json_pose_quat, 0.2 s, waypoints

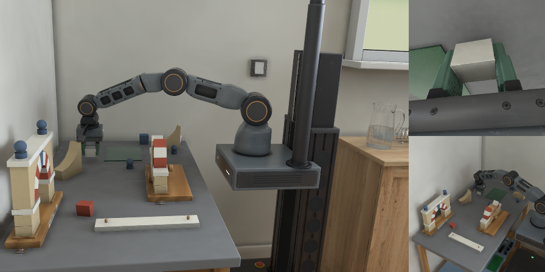R 673 -148 45, 0 -14 -99, 100 1 0, 40. Base. Camera 504 1375 510, -18 -95 -25, -98 17 5
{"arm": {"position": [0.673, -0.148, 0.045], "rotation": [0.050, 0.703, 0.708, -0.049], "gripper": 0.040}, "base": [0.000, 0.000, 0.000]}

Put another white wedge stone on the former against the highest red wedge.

{"arm": {"position": [0.645, -0.120, 0.087], "rotation": [0.062, 0.702, 0.707, -0.060], "gripper": 0.030}}
